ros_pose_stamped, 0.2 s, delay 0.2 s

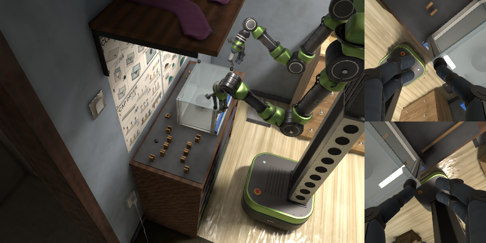R 517 -196 1070, -1 0 -100, -50 -87 0, 30, tips 0 -24 146, 12 23 147, -12 23 147. L 511 186 1063, 0 -1 -100, 71 -70 1, 30, tips 0 25 146, 12 -23 147, -12 -23 146. Base. Camera 327 1165 2105, 24 -60 -76, -93 -36 0
right_pose: {position: {x: 0.5171, y: -0.1961, z: 1.0697}, orientation: {x: 0.966, y: -0.258, z: -0.002, w: 0.002}}
right_gripper: {position: 0.0300}
right_thumb: {thumb_x: 0.0000, thumb_y: -0.0242, thumb_z: 0.1456}
right_index: {index_x: 0.0115, index_y: 0.0229, index_z: 0.1466}
right_middle: {middle_x: -0.0115, middle_y: 0.0229, middle_z: 0.1466}
left_pose: {position: {x: 0.5106, y: 0.1864, z: 1.0627}, orientation: {x: 0.923, y: 0.386, z: -0.002, w: 0.005}}
left_gripper: {position: 0.0304}
left_thumb: {thumb_x: 0.0000, thumb_y: 0.0247, thumb_z: 0.1459}
left_index: {index_x: 0.0115, index_y: -0.0229, index_z: 0.1465}
left_middle: {middle_x: -0.0115, middle_y: -0.0228, middle_z: 0.1464}
base: {forward: 0.0000, left: 0.0000, turn_left: 0.000}

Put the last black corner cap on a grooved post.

right_pose: {position: {x: 0.5165, y: -0.1960, z: 1.0704}, orientation: {x: 0.966, y: -0.258, z: -0.002, w: 0.002}}
right_gripper: {position: 0.0303}
right_thumb: {thumb_x: 0.0000, thumb_y: -0.0248, thumb_z: 0.1463}
right_index: {index_x: 0.0115, index_y: 0.0230, index_z: 0.1465}
right_middle: {middle_x: -0.0115, middle_y: 0.0228, middle_z: 0.1466}
left_pose: {position: {x: 0.5103, y: 0.1867, z: 1.0694}, orientation: {x: 0.923, y: 0.385, z: -0.003, w: -0.001}}
left_gripper: {position: 0.0298}
left_thumb: {thumb_x: 0.0000, thumb_y: 0.0240, thumb_z: 0.1459}
left_index: {index_x: 0.0115, index_y: -0.0238, index_z: 0.1465}
left_middle: {middle_x: -0.0115, middle_y: -0.0227, middle_z: 0.1464}
base: {forward: 0.0000, left: 0.0002, turn_left: 0.000}
